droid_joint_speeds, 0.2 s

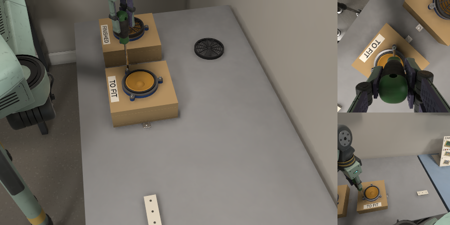R joints -74 116 50 113 48 111 -161, 542 35 270, 0 0 -100, 97 25 0, 31. Torso joints 619. Base. Camera 124 -688 873, 40 50 -77, 78 -63 0

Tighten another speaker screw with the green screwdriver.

[0.00, 0.01, 0.01, -0.01, 0.00, -0.01, -0.01, 0.85, -0.001, 0.000, 0.000, 0.00]
